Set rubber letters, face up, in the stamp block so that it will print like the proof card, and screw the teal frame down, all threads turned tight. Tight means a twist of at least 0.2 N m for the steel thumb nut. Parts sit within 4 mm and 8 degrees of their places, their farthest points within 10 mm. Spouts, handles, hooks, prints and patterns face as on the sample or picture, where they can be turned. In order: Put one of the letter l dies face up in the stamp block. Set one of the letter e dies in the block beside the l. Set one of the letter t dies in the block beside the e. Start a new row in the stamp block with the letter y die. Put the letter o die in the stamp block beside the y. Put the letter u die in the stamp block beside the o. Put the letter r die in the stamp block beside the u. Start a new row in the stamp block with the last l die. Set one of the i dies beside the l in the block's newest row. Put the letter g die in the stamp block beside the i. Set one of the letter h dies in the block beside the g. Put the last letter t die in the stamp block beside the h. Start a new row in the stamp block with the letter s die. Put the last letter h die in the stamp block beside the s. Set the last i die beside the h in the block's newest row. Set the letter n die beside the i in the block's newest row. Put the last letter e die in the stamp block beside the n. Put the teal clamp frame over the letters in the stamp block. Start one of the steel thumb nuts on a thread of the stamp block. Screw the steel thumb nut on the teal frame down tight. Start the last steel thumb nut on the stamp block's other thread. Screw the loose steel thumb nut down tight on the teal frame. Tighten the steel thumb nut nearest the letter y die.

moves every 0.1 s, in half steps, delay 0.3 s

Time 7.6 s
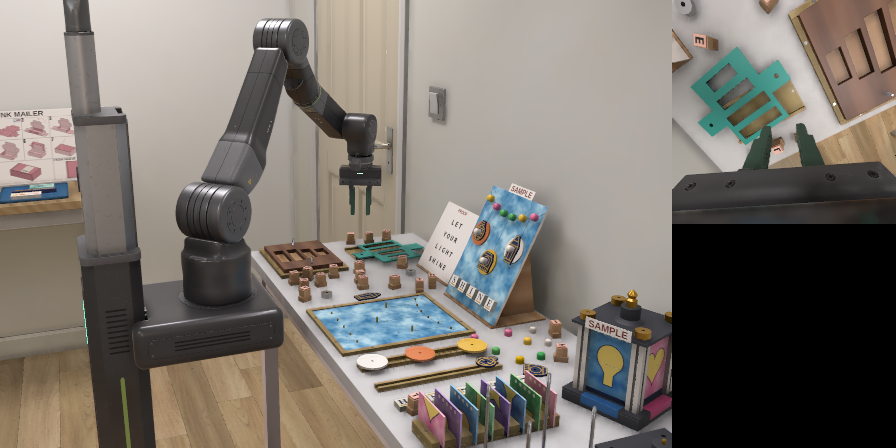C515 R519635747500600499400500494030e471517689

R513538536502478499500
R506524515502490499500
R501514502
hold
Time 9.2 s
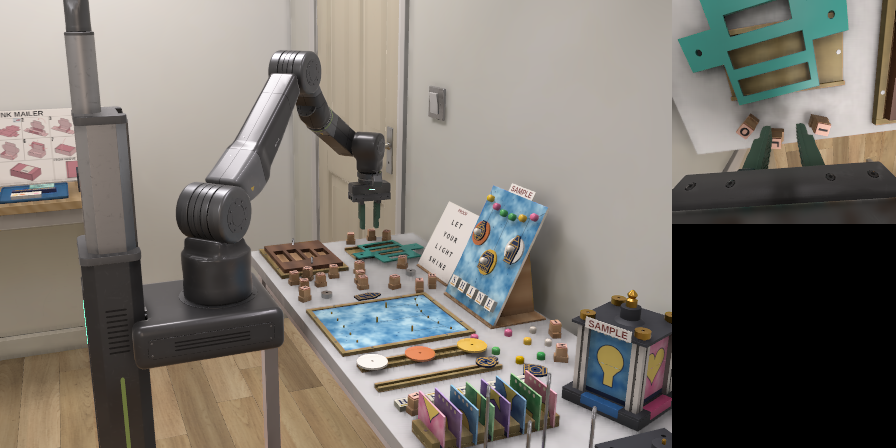C515 R523646758500600500404500471030e475532701

R504498512500510500500
R507500521500516500500
R508500528500520500500
R506498524500518500500
R504498516501512502500
R502496508503506501500
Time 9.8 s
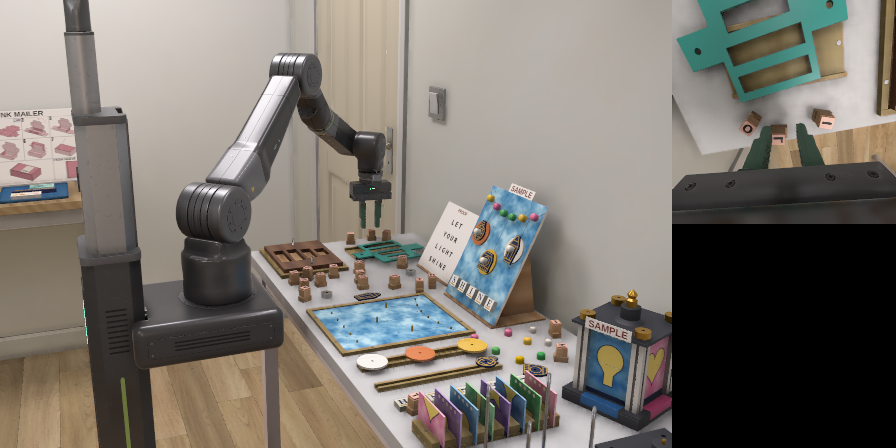C515 R524646763500600500402500482030e476535703

hold
hold
hold
R499502498
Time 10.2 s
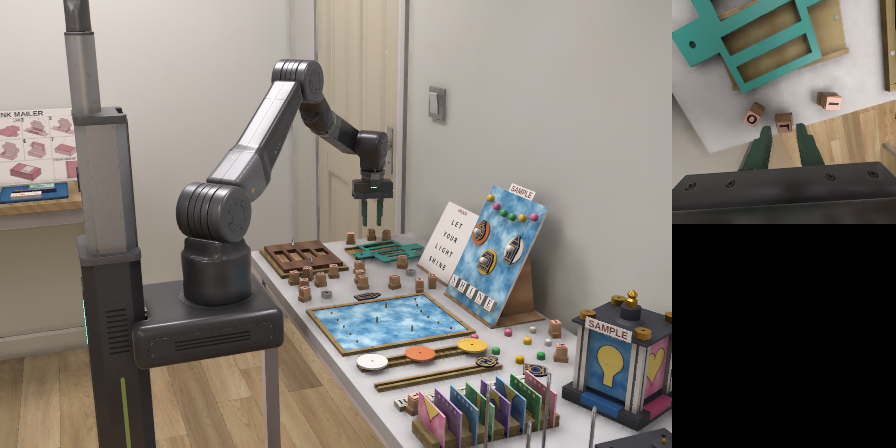C515 R525646766499600500401499488030e477537704

R498506496499498498500
R498512496
R498518496500498500500
R499522498500498500500
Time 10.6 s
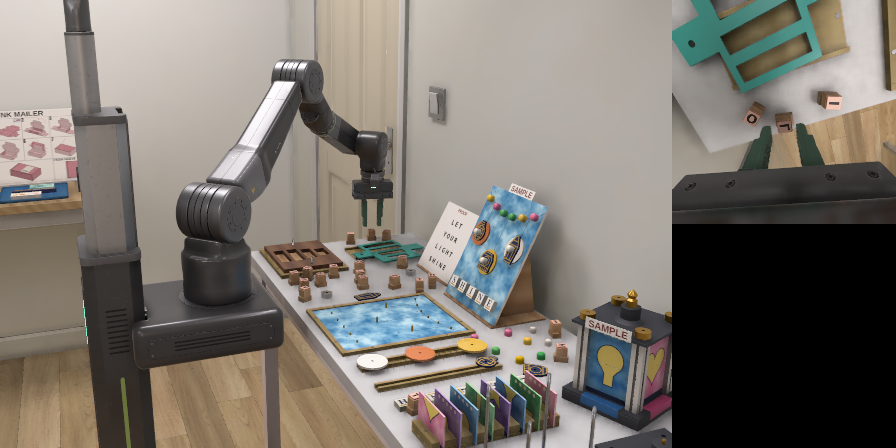C515 R525647766500600500401500487030e477537704

R499520498500498500500
R499512498
R498506496
hold
